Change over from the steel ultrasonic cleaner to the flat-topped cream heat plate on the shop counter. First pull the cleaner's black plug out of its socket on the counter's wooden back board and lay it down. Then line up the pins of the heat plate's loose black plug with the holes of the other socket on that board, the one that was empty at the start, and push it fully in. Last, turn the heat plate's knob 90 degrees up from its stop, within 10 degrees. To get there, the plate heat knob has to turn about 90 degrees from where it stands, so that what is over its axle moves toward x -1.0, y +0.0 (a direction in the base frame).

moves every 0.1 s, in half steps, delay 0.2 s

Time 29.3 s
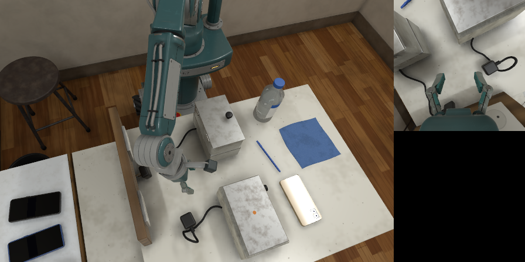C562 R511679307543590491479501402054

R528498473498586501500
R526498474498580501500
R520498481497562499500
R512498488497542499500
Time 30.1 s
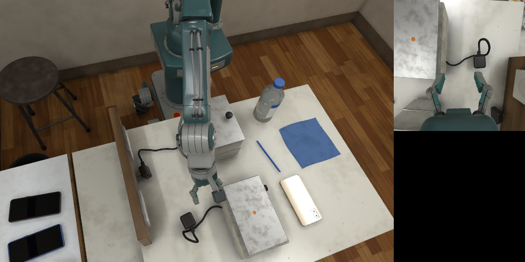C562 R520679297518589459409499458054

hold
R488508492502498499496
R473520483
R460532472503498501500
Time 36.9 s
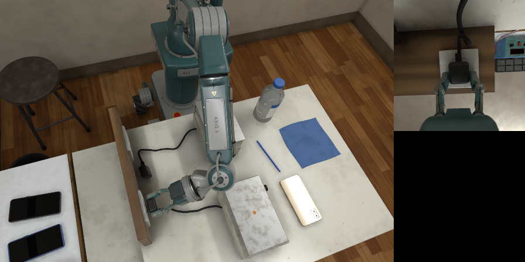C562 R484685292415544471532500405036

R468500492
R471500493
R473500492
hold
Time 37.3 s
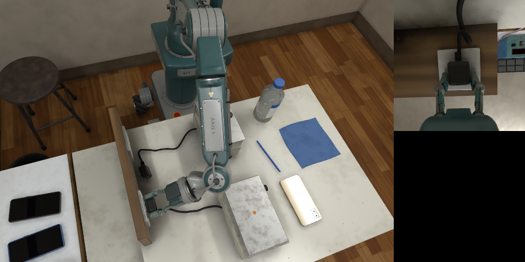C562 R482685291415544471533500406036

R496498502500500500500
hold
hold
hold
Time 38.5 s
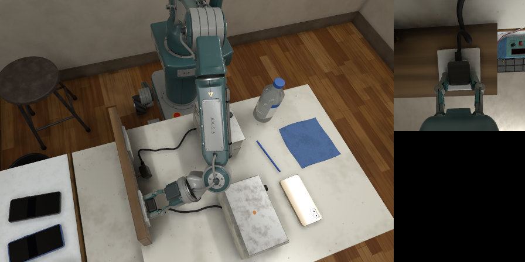C562 R482685291415544470533500406035

R473500492
hold
hold
R479500496
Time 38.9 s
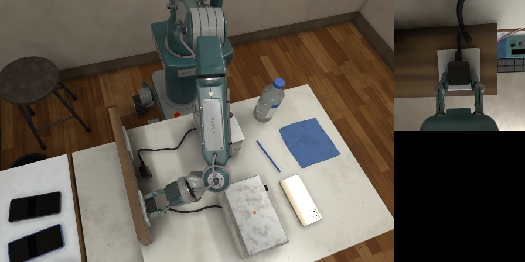C562 R482685291415544471533500406035

R487500499
R494500501
R499502503498500501515
R499500503498500501509
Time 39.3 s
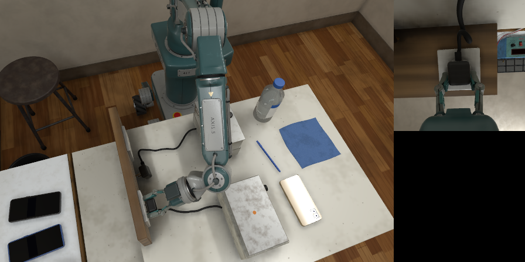C562 R482685291415544470533500406035

R498500501500500500500
R501498502
R503498503
R518500507
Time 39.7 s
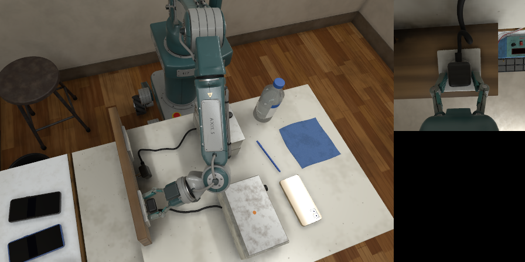C562 R482685291415543470533500406044

R532502513
R537504515
R532504514
R519502509
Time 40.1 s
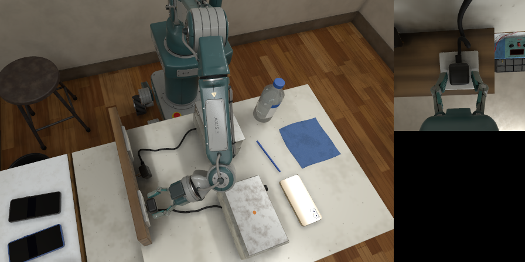C562 R487686293415544470533500406044

hold
hold
R498496501500500500460
R498496501500500500460
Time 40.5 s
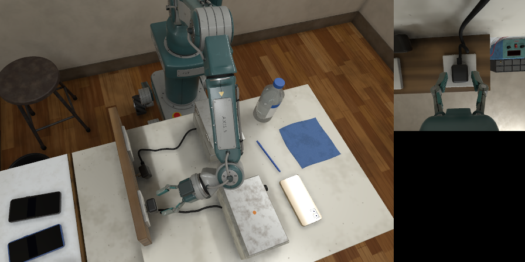C562 R491687294415543470533500406044

R499498503500500500460
R499498503500500500465
hold
hold
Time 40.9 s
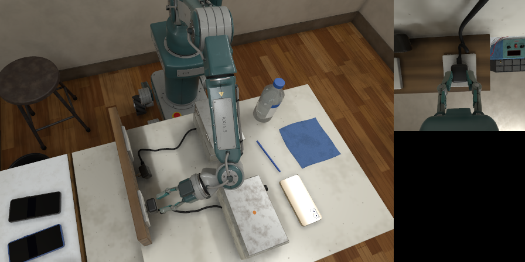C562 R491687294415543470533500406009

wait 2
R498496501
R496496500
R491498499
R488498498
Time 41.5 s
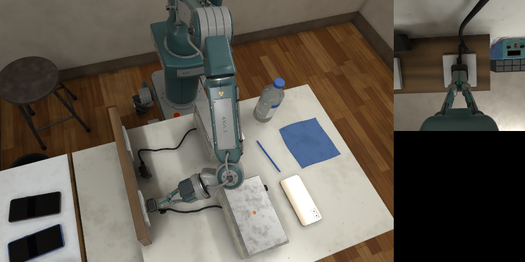C562 R490687294415543470533500406000

R488498498
R486496497
R483496496
R478496494
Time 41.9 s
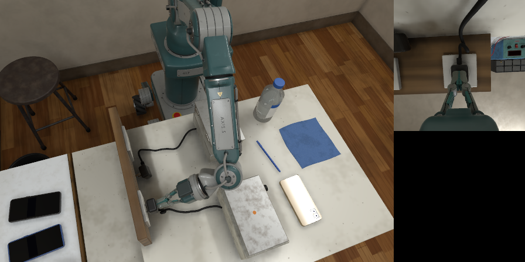C562 R490687294415543470533500406000

R475498493
R471498493
R467498490
R463498490
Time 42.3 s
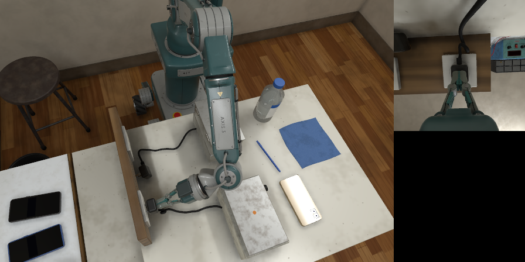C562 R490687293415544470533500406000

R458498490
R496498502500500500500
hold
hold
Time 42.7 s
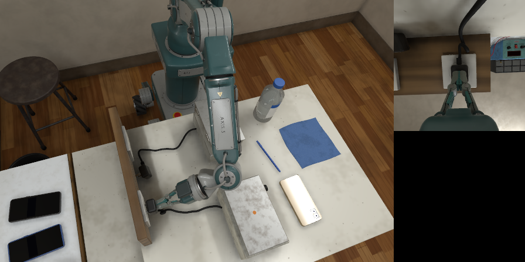C562 R489687293415544470533500406000

hold
hold
hold
R487496501
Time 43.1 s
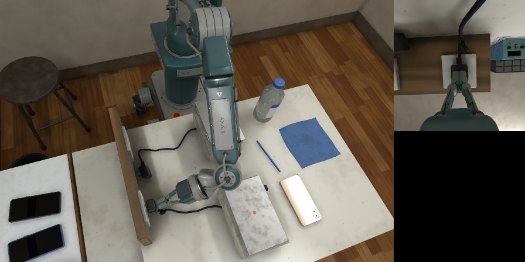C562 R489687293415544470533500406000

R483496501
R478498501498502501500
R474498500
R471498499
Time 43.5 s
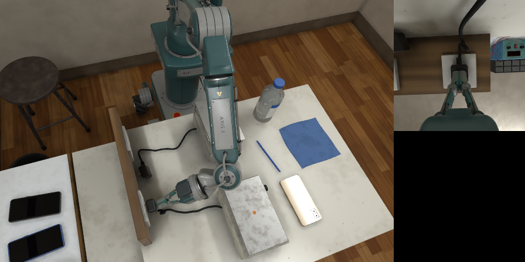C562 R489687293415544470533500406000

R469498498
R469498498
hold
hold
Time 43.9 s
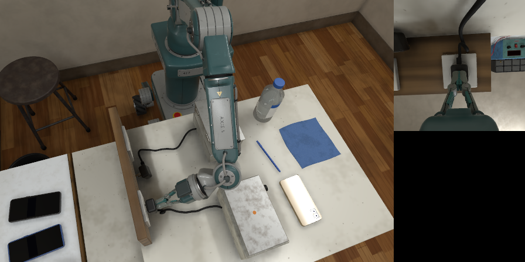C562 R489687293415544470534500406000

R463498496
R459498496
R459496496
R456496495
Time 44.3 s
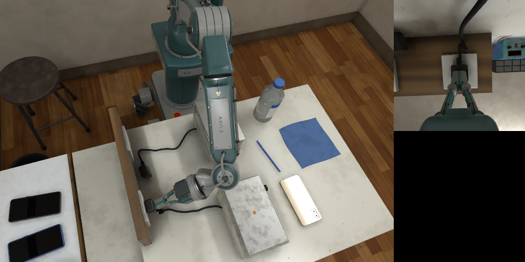C562 R488687293416544469534500406000

R456496495
R456496495
hold
hold
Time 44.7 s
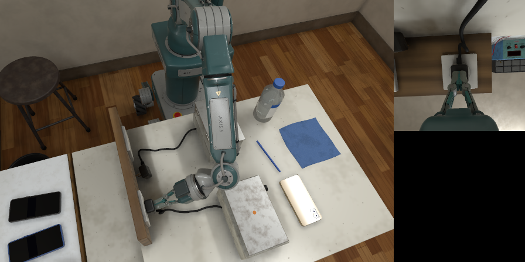C562 R488687293416544469534500406000

R478496501
R498496505
R505492507502502499500
R508484508503502492536
R517468510505504482500
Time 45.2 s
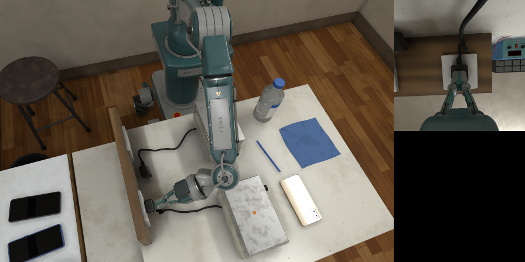C562 R488687293415544470533500406000

R533454512510502472500
R548440516513502460500
R558432519515502454500
R573438518514500457500
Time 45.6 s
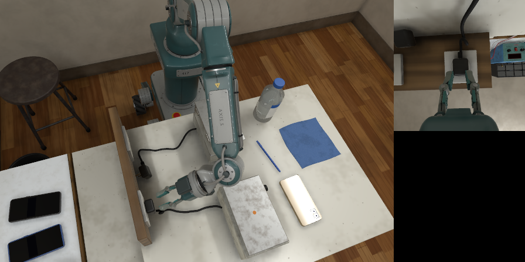C562 R493680295423559474532500405039

R589454520512500467500
R605476522509500481500
R614494523507500491500
R621506524
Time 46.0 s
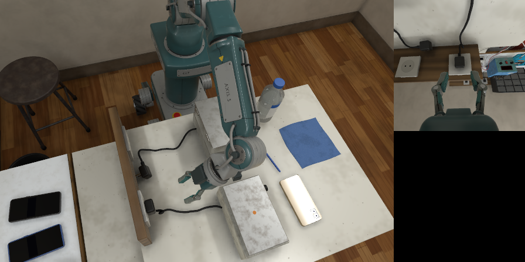C562 R511669300442580481532501405042

R623510523503502501500
R625510522503500501500
R622510521504500500500
R616514522
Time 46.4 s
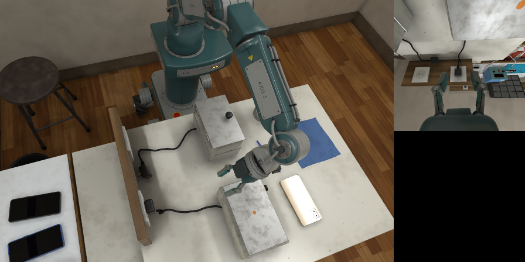C562 R538671305444581484532503405042

R607522521503500501500
R590536516504500500500
R568550510507500501500
R542560506507500501500
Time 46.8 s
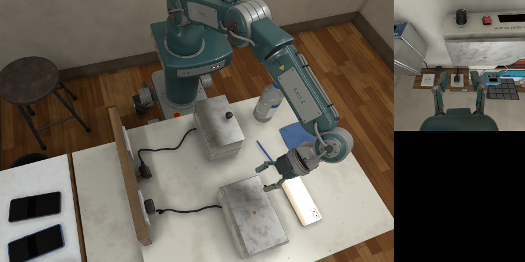C562 R563675309443581486532506405042

R521560504505500502500
R510546502
R504528500503500501500
R500510500
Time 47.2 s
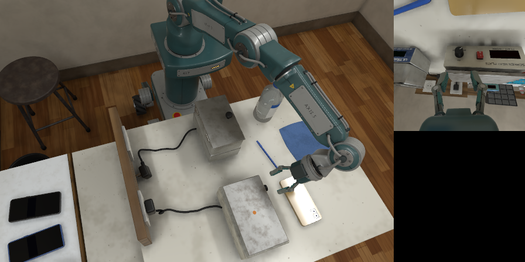C562 R571688310442581490531511406042

hold
hold
hold
hold
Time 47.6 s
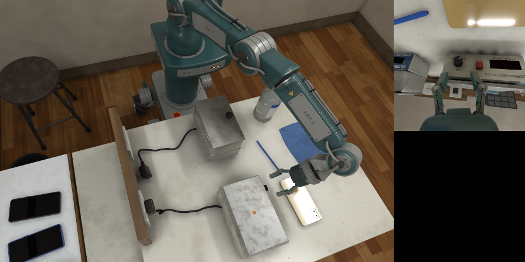C562 R572691310442581491531512406042

hold
R492508506502498499500
R485520506504498498500
R478530505506498498500
R475534502506498499500
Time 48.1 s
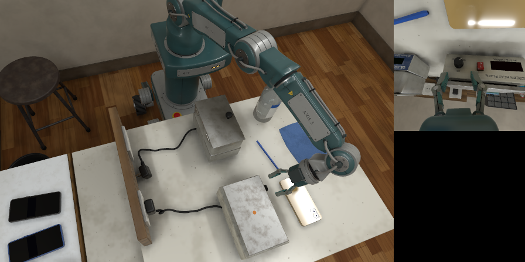C562 R571693311442581491532513406042

R478526501505500502500
R485516500503500501500
hold
hold
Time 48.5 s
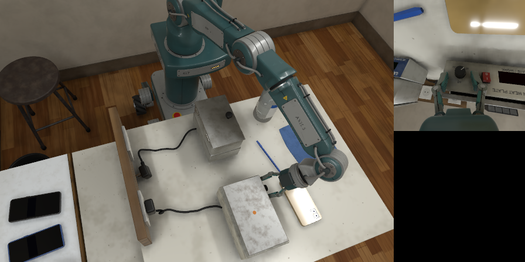C562 R567699311442581494533517407042

hold
R496496502500500500473
hold
hold
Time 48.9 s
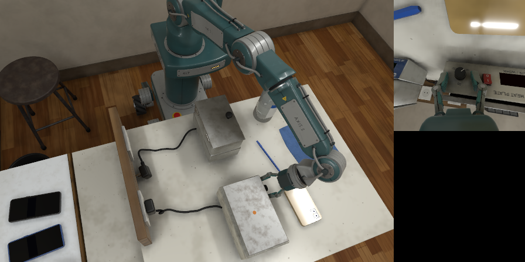C562 R567700311442581494533516407039

hold
R497498503
hold
hold
R497498503502500499490
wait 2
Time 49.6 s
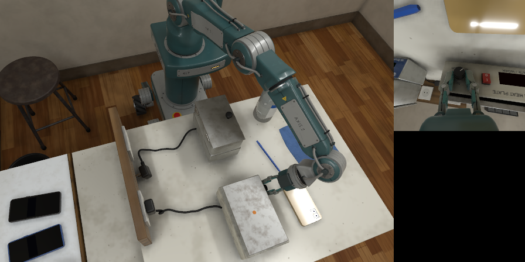C562 R567699310442581494533516407021

R497498503500500500500
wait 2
R497498503492500497500
R497498503482500495500
R497498503467500490500
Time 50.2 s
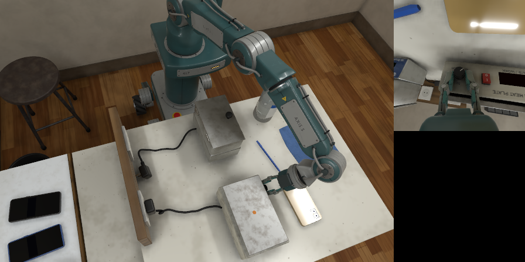C562 R567699310442581493533516407021

R497498503456500484500
R497498503448500481500
R497500503446500482500
R496500502446500482500
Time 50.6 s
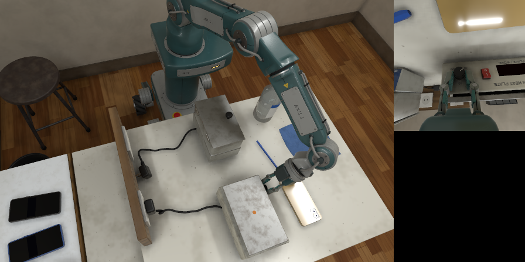C562 R566699311449581471533487406021

R498498501451498482500
R498498501463498485500
R500498500476498491514
R499498498489500496513
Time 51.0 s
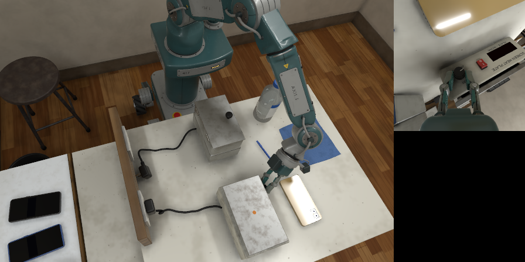C562 R566700312460570442528449419021

hold
hold
hold
R498494501511500504500
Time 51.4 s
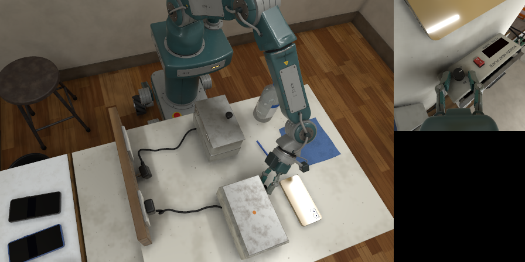C562 R566700311462567437527442423034

R498494501524500509500
R497496499541500515500
R497496497556500519500
R498496496561500520500
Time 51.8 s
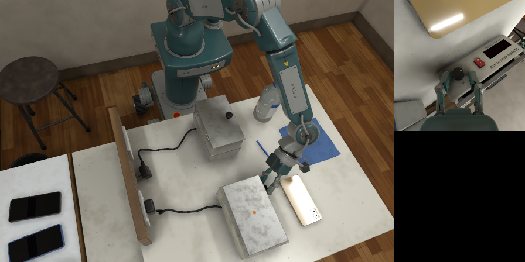C562 R566700311458572445530454416034

R499498498558500519500
R498498501553500516500
R498498501543500514500
R498498501528500510480
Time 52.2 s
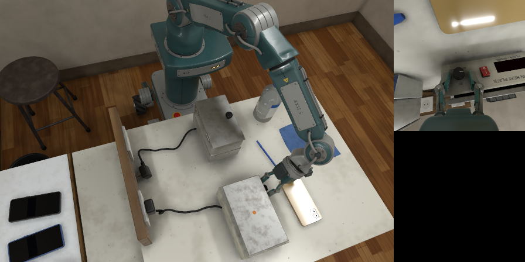C562 R567700311447582479533498406034

R496498502513500505500
hold
hold
hold
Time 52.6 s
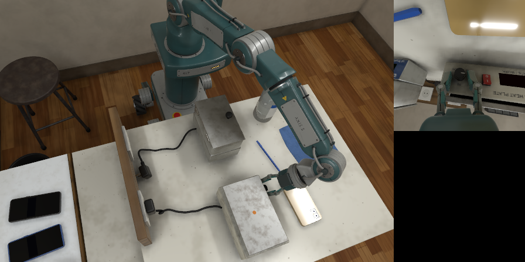C562 R567700311442581494533517407021

hold
hold
R494496502500500500490
hold
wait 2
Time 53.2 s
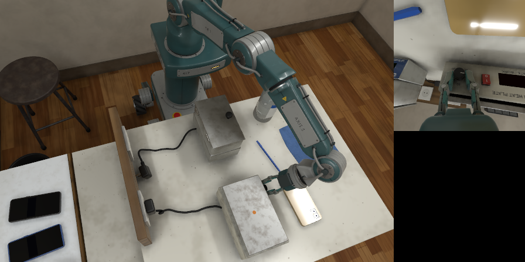C562 R567700311442581494533517407021

hold
R496496502493500499500
R494496502485500496500
R494496502473500492500
R494496502465500489500
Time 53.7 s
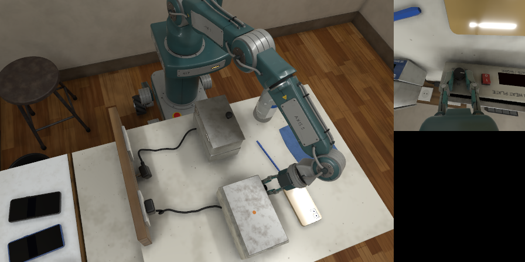C562 R567700311444582490533511406021

R494496502460500487500
R496496502457500486500
R496496502454500485500
R496496500454500485500
